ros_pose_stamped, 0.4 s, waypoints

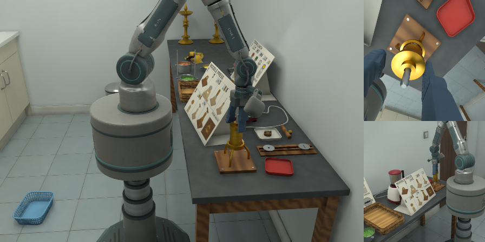R 418 -195 177, -3 -10 -99, 25 -96 9, 71. Base. Camera -17 -1344 825, 15 88 -45, 98 -17 -1
pose: {position: {x: 0.4177, y: -0.1955, z: 0.1773}, orientation: {x: 0.991, y: 0.127, z: -0.022, w: 0.047}}
gripper: {position: 0.0713}
base: {forward: 0.0000, left: 0.0000, turn_left: 0.000}

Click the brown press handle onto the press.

pose: {position: {x: 0.4306, y: -0.1902, z: 0.2549}, orientation: {x: 0.978, y: 0.202, z: -0.017, w: 0.044}}
gripper: {position: 0.0313}
base: {forward: 0.0000, left: 0.0002, turn_left: 0.000}
